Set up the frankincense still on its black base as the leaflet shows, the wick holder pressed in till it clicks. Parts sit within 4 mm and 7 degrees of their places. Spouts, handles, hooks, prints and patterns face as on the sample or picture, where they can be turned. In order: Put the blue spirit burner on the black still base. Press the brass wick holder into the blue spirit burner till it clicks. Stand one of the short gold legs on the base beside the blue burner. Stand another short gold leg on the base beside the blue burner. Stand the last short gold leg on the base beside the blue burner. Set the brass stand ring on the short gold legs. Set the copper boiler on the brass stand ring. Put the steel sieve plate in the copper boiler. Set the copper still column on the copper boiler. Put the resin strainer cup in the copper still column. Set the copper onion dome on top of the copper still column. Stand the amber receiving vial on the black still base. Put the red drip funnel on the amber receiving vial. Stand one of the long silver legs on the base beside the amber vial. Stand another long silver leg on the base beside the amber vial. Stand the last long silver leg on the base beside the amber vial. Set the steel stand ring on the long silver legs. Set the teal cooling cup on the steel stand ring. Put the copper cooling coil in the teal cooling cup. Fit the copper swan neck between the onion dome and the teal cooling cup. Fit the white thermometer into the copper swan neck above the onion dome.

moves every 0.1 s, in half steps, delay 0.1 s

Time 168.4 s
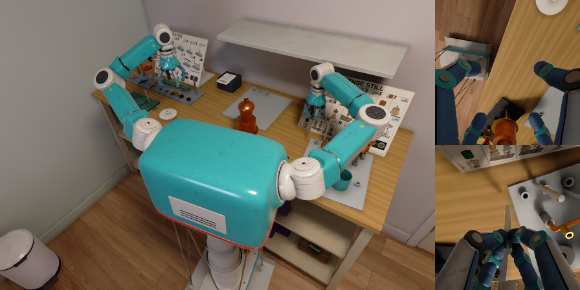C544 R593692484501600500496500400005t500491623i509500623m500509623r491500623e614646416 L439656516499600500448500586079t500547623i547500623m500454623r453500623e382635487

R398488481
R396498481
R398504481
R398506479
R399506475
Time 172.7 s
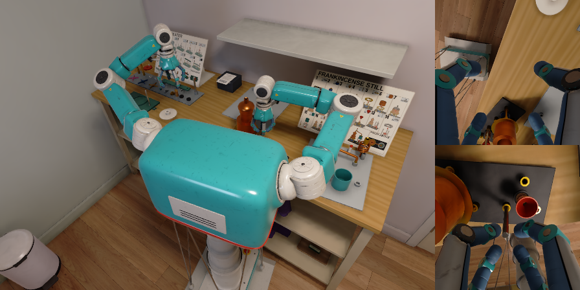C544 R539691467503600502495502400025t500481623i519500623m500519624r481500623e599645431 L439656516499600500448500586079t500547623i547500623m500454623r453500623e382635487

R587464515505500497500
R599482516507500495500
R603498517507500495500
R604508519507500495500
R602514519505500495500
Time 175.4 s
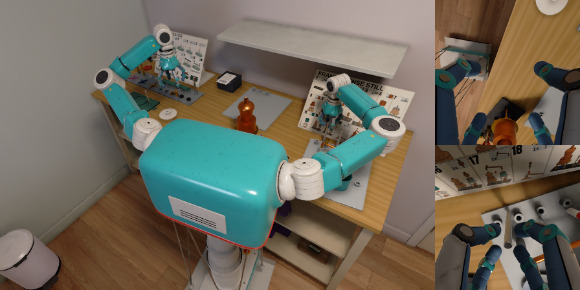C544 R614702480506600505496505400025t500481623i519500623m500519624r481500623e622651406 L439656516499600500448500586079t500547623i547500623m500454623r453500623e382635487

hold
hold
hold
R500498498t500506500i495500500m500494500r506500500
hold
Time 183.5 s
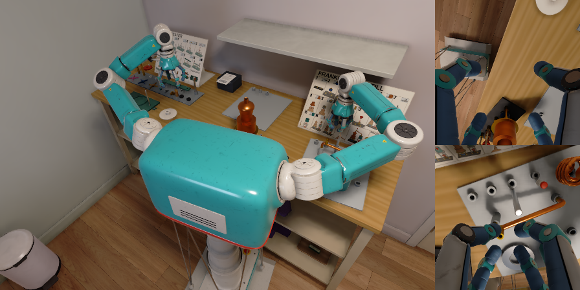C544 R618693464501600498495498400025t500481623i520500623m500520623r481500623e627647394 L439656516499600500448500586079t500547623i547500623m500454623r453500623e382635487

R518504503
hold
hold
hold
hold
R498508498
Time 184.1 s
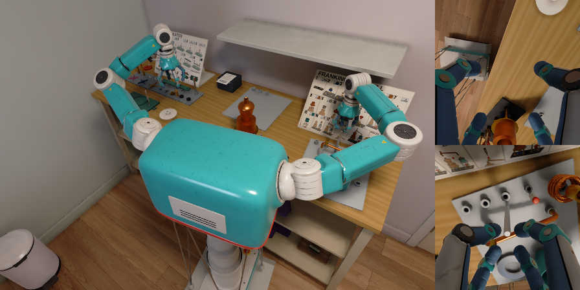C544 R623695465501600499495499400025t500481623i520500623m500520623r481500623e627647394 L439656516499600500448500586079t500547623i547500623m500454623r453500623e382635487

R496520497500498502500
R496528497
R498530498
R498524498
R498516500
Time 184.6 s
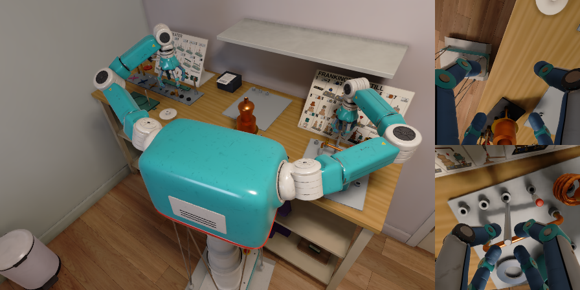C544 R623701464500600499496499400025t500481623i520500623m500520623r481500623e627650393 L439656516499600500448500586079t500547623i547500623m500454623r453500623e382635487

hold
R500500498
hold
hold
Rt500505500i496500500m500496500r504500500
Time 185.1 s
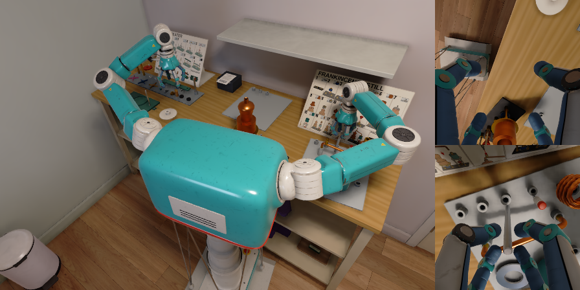C544 R623703465501600499496499400025t500481623i520500623m500520623r481500623e627651393 L439656516499600500448500586079t500547623i547500623m500454623r453500623e382635487

Ri495500500m500495500r505500500
Rt500506500r505500500
Rt500506500i495500500m500495500r505500500
Rt500505500i495500500m500495500r505500500
Rt500506500i495500500m500495500r505500500
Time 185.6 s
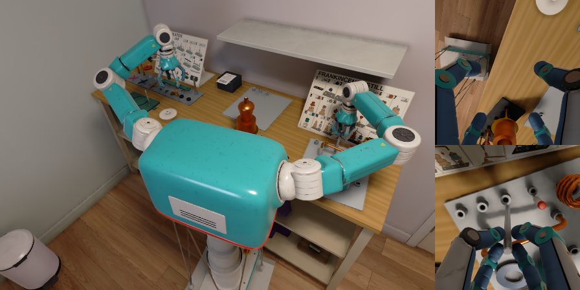C544 R623703465501600499496499400013t500488624i514500623m500514623r486500623e627651393 L439656516499600500448500586079t500547623i547500623m500454623r453500623e382635487

Rt500506500i495500500m500495500r506500500
Rt500506500i495500500m500495500r506500500
Rt500500499i494500499m500499499r506500499
Rt500504498i496500498m500495498r504500498
Rt500508496i491500495m500490495r508500495
Rt500511494i487500492m500485492r513500492
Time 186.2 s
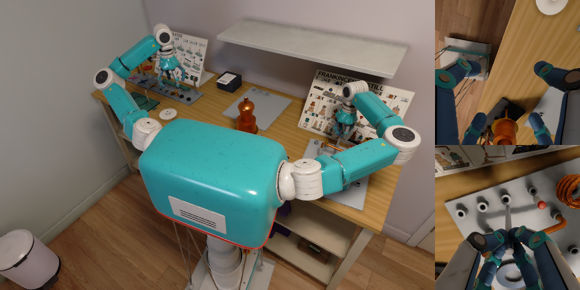C544 R623703465501600499496499400007t500492624i510500624m500512624r491500624e627651393 L439656516499600500448500586079t500547623i547500623m500454623r453500623e382635487

R498496500t500511493i486500491m500484491r514500491
R498488500t500510494
R498478498i487500492r513500492
R496464499
R488452502e497476508
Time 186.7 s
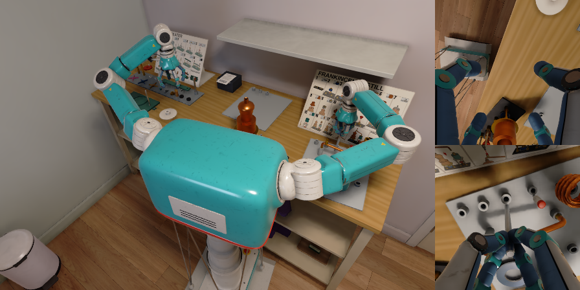C544 R623701465500600499496499400004t500494623i509500623m500511624r492500623e627650393 L439656516499600500448500586079t500547623i547500623m500454623r453500623e382635487

R466444507e494470513 Le496500497
R442446509
R421460509
R409470511
R402488506
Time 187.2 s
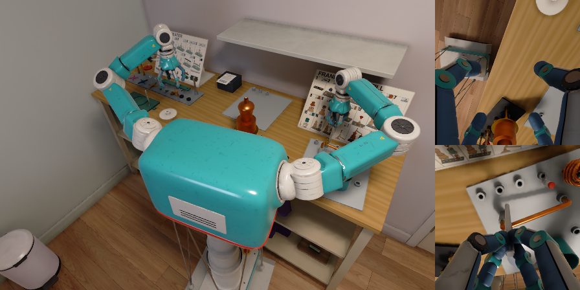C544 R611689467501600499496499400004t500494623i509500623m500511624r492500623e625644398 L439656516499600500448500586079t500547623i547500623m500454623r453500623e382634486

R400498502
R401506500
R401510498
R401512498
R401510496
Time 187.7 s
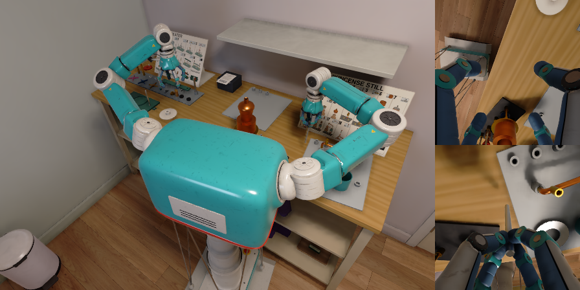C544 R584689469501600499496499400004t500494623i509500623m500511624r492500623e620645408 L439656516499600500448500586079t500547623i547500623m500454623r453500623e382634487

R403512496t500509495i487501493m500484491r513501493
R410512495
R424512495i487501493r513501493
R440508498i487501493r513501493
R458506497i487501493r513501493
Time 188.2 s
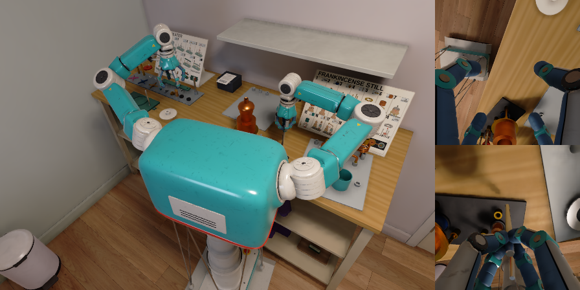C544 R560693468501600499496500400004t500494623i509500623m500511624r492500623e611647420 L439656516499600500448500586079t500547623i547500623m500454623r453500623e382634487

R472502497i487501493r513501493
Ri487502492r513502492
R496498497i487502492m500483490r513502492
Ri487502492r513502492
Ri487502493r513502492
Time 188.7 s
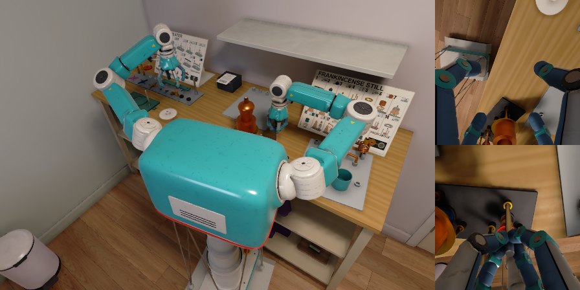C544 R553695468501600500496500400004t500494623i509500623m500511624r492500623e608647423 L439656516499600500448500586079t500547623i547500623m500454623r453500623e382634486

R500496500i487502493r513502492
R500500502496500501500i487502493r513502492
R499502504491500503500i487502493r513502493
R500506502i487502492r512502492
R500508500i487502492r512502492
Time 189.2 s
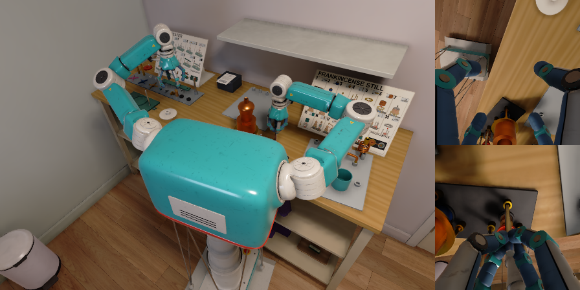C544 R553695469500600496496496400004t500494623i509500623m500511624r492500623e607648424 L439656516499600500448500586079t500547623i547500623m500454623r453500623e382634486

R500508498i487502492r513502492
R498508498i488502493r513502493
R498508498i488502493r513502493
R498508498i488502493r513502493
R500508498i488502493r513502493
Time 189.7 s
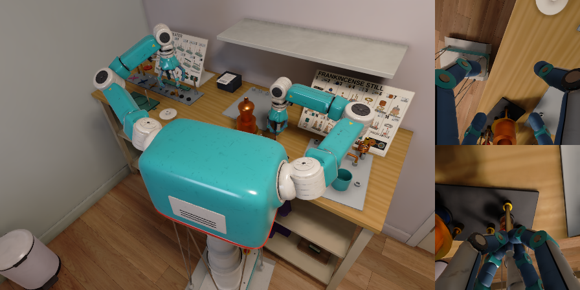C544 R553698469500600496496496400004t500494623i509500623m500511624r492500623e607650424 L439656516499600500448500586079t500547623i547500623m500454623r453500623e382634486

R500508500i488502493r513502493
R498508500i488502493r513502493
R498508498i488502493r513502492
R498506498i488502493r513502492
R500502498i488502493r513502492
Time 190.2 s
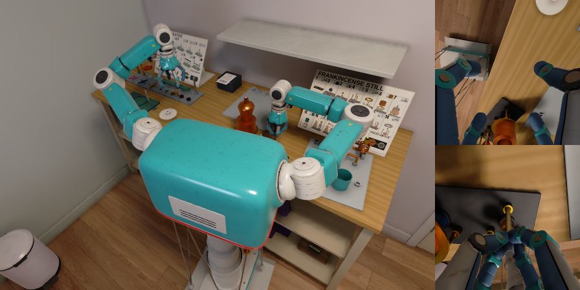C544 R553701469500600496496496400004t500494623i509500623m500511624r492500623e607652424 L439656516499600500448500586079t500547623i547500623m500454623r453500623e382634486

Ri487502493r512502493
Ri487502493r512502493
Ri487502493r512502493
Rt500506497i492502496m500488494r508502496
Rt500501499i498500499m500497499r502500499
Rt500499500i501500500m500501500r499500500
R500498498t500498500i502500500m500502500r498500500
Rt500497500i503500500m500503500r497500500
Rt500493500i505500500m500505500r495500500
R498492500t500485500i514500500m500513499r486500500
R498480500t500479500i521500500m500520499r479500500
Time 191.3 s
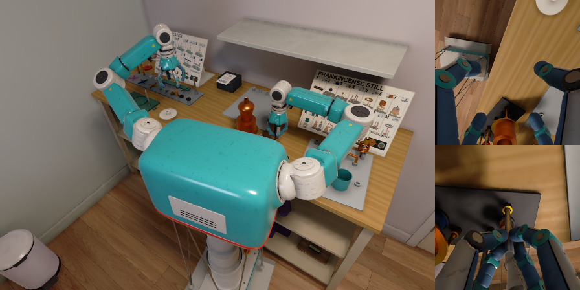C544 R553702469500600496496496400012t500490624i512500623m500515624r488500623e607652424 L439656516499600500448500586079t500547623i547500623m500454623r453500623e382634486

R500466498t500475499i527500500m500525499r474500500
R505452493t500473499i529500500m500528500r471500500
R513444484500498498500t500474500i527500500m500526500r473500500
R528452466500496498500t500482500i517500500m500517500
R543472450502496500500
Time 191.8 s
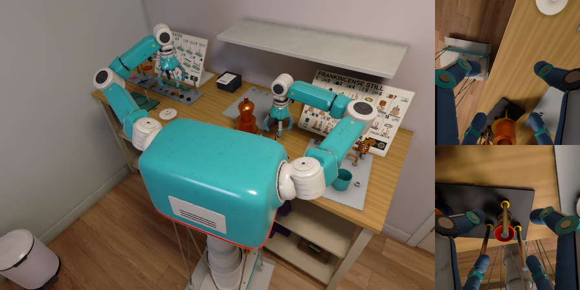C544 R555693468500600496497496400078t500455623i545500624m500546624r456500624e608647423 L439656516499600500448500586079t500547623i547500623m500454623r453500623e382634486

R556500434502496500500
R563524427500494500500
R563544429500494498500
R558558435502494498500
R555568438502494500500
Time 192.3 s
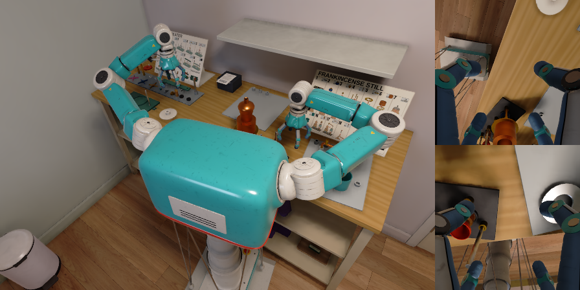C544 R569695451501600497502497400096t500445623i554500624m500555623r446500623e622647405 L439656516499600500448500586079t500547623i547500623m500454623r453500623e382634486

R553572440500494500500
R552574442500494498500e526518419
R547572447502494498500e519514424
R542562452502494500500e511512435
R535552461e509508445
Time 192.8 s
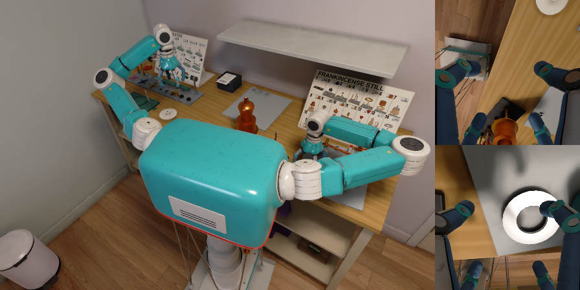C544 R584715435502600499507498400096t500445623i554500624m500555623r446500623e630654382 L439656516499600500448500586079t500547623i547500623m500454623r453500623e382634486

R525536474
R513520484
R506508491
hold
hold
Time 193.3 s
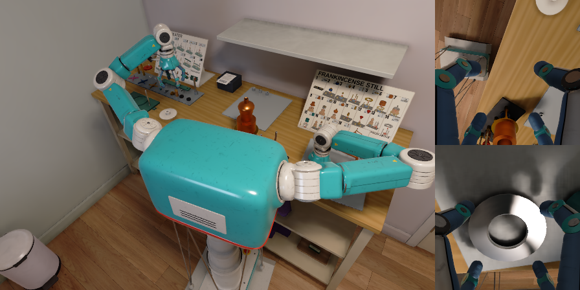C544 R590724428502600499509499400096t500445623i554500624m500555623r446500623e632655373 L439656516499600500448500586079t500547623i547500623m500454623r453500623e382635487

R498504502t500499500i502500500m500501500r499500500
R498510502502498500500t500492500i509500500m500508500r492500500
R498514500
R498514500
R500512500
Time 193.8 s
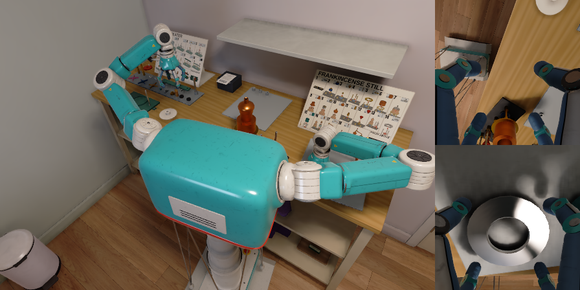C544 R590727428502600499510499401107t500439623i560500624m500560624r440500624e631656373 L439656516499600500448500586079t500547623i547500623m500454623r453500623e382635487

R500508500
hold
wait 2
Rt500505500i497500500m500497500r503500500
Rt500513500i490500500m500489500r511500500
Ri490500500
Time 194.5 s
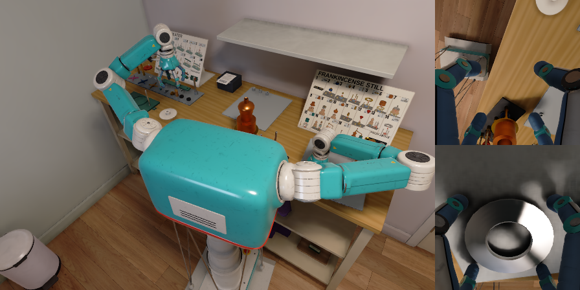C544 R590729429502600500510499401111t500438623i562500624m500562624r438500624e631658374 L439656516499600500448500586079t500547623i547500623m500454623r453500623e382635487

Ri490500500m500489500r511500500
Rt500498500i496500500m500502500r511500500
Ri495500500m500494500r505500500
Rt500504501i487500500m500486500r512500500
Rt500510500i479500499m500478499r520500499
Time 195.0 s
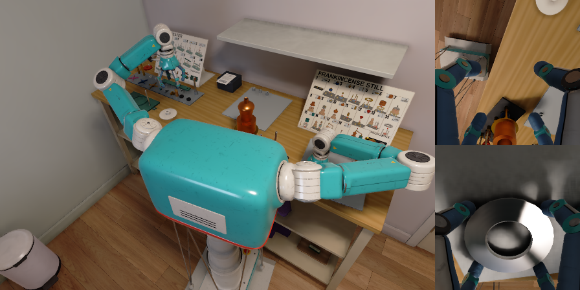C544 R590729429502600500510499401097t500446623i555500623m500556623r448500623e631658374 L439656516499600500448500586079t500547623i547500623m500454623r453500623e382635487

hold
Rm500482499
R500494498t500509500
R500484498
R498472500500496498500
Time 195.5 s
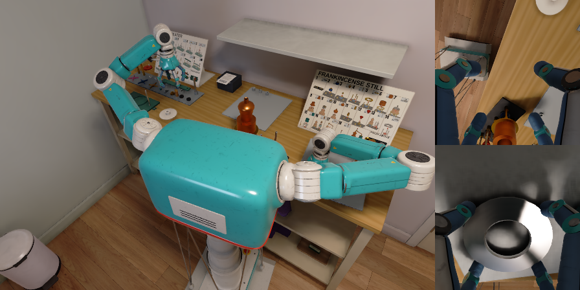C544 R590729429502600499510499400092t500447624i554500623m500552624r449500624e631658374 L439656516499600500448500586079t500547623i547500623m500454623r453500623e382635487

R489452506500488498500
R479434517500484500500
R467426527500480500500
R455424537500476500500
R448428542500476500500
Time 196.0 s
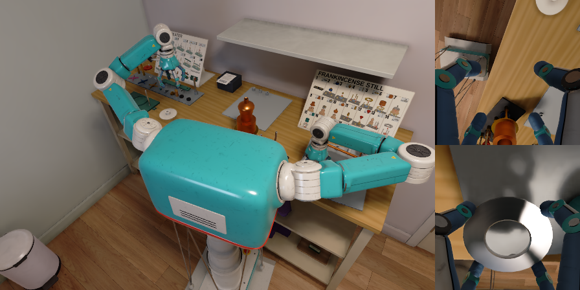C544 R585715432502600500521499402092t500447624i554500623m500552624r449500624e631653378 L439656516499600500448500586079t500547623i547500623m500454623r453500623e382635487

R444432545500476500500
R441436547502476500500
R439440549502476500500e466480582
R433450550500476500500e460480584
R427458551500476500500e451484587
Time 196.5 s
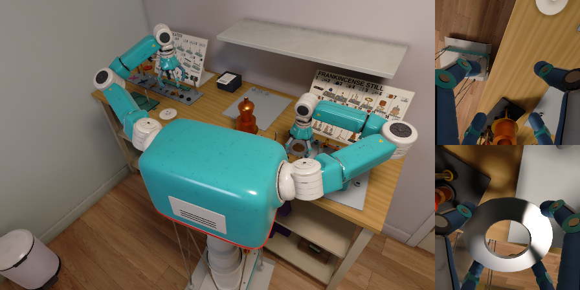C544 R570698445502600501543500410092t500447624i554500623m500552624r449500624e625648399 L439656516499600500448500586079t500547623i547500623m500454623r453500623e382634487

R425474550502478500500e448492581
R425486546502478500500
R435496538500482500500
R448498530502488500500
R466500519502494500500
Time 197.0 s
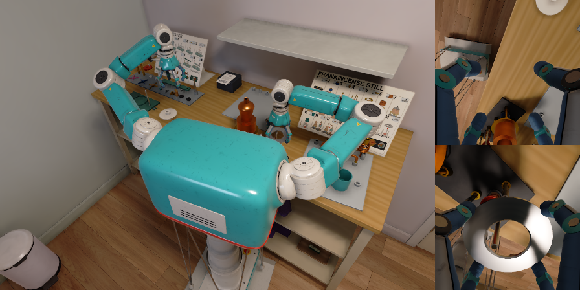C544 R551692459501600501561500420092t500447624i554500623m500552623r449500624e611646421 L439656516499600500448500586079t500547623i547500623m500454623r453500623e382634486

R478500511
R489498504
hold
hold
hold
R500498498500498500500
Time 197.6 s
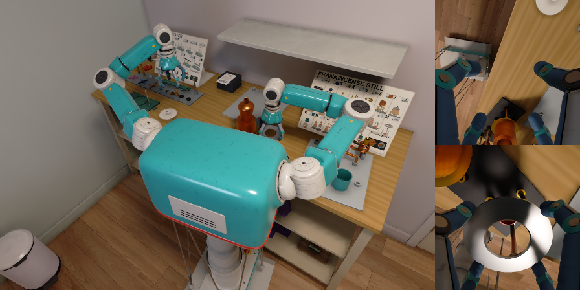C544 R545693462501600502563500422092t500447624i554500623m500552624r449500624e606646425 L439656516499600500448500586079t500547623i547500623m500454623r453500623e382634486

R501500496498492502500
R499504496498490502500i480499499r518499498
R498506498i480499499r518499498
R498508498i480499499r518499498
R500508498i480499499r518499498
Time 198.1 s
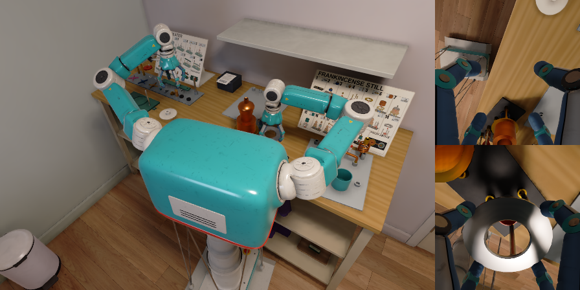C544 R545695462500600500566500425092t500447624i554500623m500552623r449500623e606648425 L439656516499600500448500586079t500547623i547500623m500454623r453500623e382634486

R500508498i480499499r518499499
R498508498i480499499r518499499
Ri480499499r518499499
Ri480498499r518498499
Ri480498499r518498499 B500500500
Ri480498499r518498499
